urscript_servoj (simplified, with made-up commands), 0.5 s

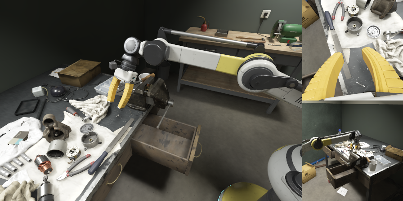R joints -57 74 87 31 81 -84, 384 781 960, -34 42 -84, 68 73 8, 45. Torso joints 60. Camera -146 696 1390, 77 -11 -62, -15 -99 0
servoj([-0.9889, 1.2844, 1.5241, 0.5461, 1.4086, -1.4676])
rq_move(151)
set_torso([0.060])

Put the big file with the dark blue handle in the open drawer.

servoj([-1.0752, 1.3659, 1.6278, 0.5680, 1.4979, -1.4852])
rq_move(152)
